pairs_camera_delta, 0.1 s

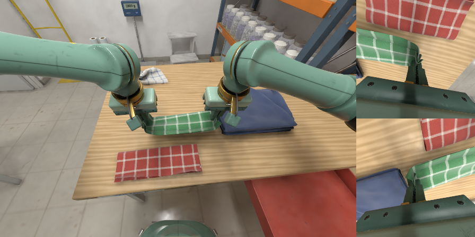R 121 -6 437, -7 47 88, -100 1 -8, 3. L -109 2 431, 4 47 88, -100 8 1, 3. Base. Head 0 52. Camera 1248, 0 -61 -79

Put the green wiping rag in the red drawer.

R: position x=+0 y=+0 z=+0 grip=-3 | L: position x=+0 y=+0 z=+0 grip=-1 | base forward=-2 left=-2 turn_left=-0.3 | head pan=-0.1 tilt=+0.0
